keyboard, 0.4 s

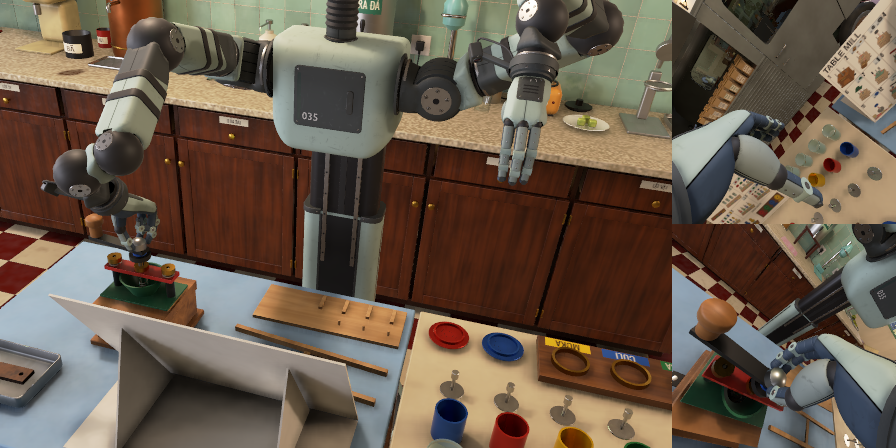R -323 574 885, -1 100 1, 52 -1 85, 19, tips 8 23 104, 22 53 106, 6 58 106, -8 36 46. L 260 330 762, 0 100 0, 25 0 97, 81, tips 13 10 103, 18 -89 104, 3 -89 105, -11 -90 102. Base. Camera 776, 3 51 86, 100 -6 0

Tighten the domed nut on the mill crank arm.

R> z6 thumb 0 -5 0 index 0 6 0 middle 0 5 0
